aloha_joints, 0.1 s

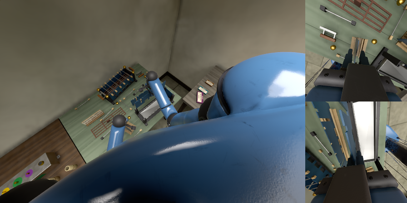R joints -2 8 101 2 -109 77, 478 -195 181, -1 4 -100, -96 -28 0, 7. L joints -31 -15 118 -12 -98 65, 339 110 145, 17 13 -98, 59 -81 -1, 24. Torso joints 826. Base. Camera 86 -26 930, 39 -18 -90, -42 -91 0
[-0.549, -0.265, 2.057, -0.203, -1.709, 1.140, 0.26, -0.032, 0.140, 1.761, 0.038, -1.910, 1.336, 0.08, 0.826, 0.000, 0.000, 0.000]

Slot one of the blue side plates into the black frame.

[-0.550, -0.265, 2.056, -0.204, -1.709, 1.142, 0.26, -0.030, 0.139, 1.759, 0.036, -1.905, 1.333, 0.00, 0.826, 0.000, 0.000, 0.000]
